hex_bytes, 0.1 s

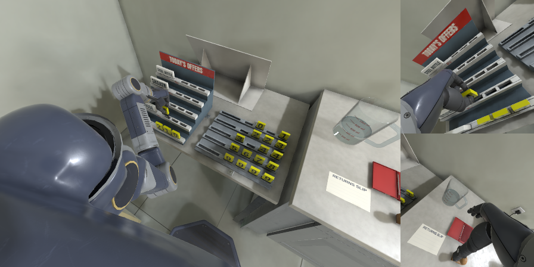R 543 351 158, 0 100 0, 53 0 85, 96, tips 15 -12 123, 21 106 124, 4 106 125, -13 107 122, -28 104 102. L -159 561 514, 2 100 3, -46 4 -89, 0, tips 15 -37 124, 16 -57 125, 7 -45 63, -10 -43 55, -22 -42 51. Base. Head 32 56. Camera 1470, 0 83 56, 100 0 0

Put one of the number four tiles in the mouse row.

8008008008008008000008008008008008008008008008008008008008008008007FD8058398167F47E4FFF800800800800800800800800800800800800800800800800800800800800
